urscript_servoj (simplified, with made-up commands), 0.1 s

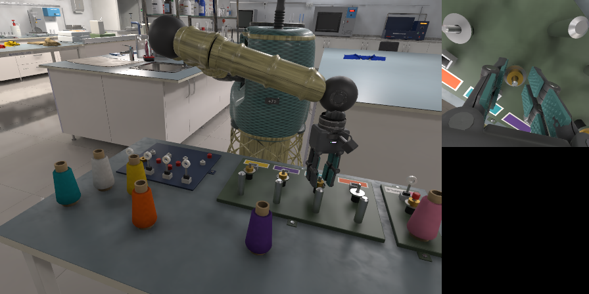R joints 108 15 73 99 106 76 66, 682 127 65, 0 0 -100, 22 -97 0, 34. Torso joints 526. Camera 1363 -63 455, -90 -12 -43, -14 99 3
servoj([1.8852, 0.2700, 1.2798, 1.7299, 1.8438, 1.3300, 1.1556])
rq_move(178)
set_torso([0.526])

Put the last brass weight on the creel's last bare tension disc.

servoj([1.9145, 0.2774, 1.2979, 1.7294, 1.8744, 1.3548, 1.1470])
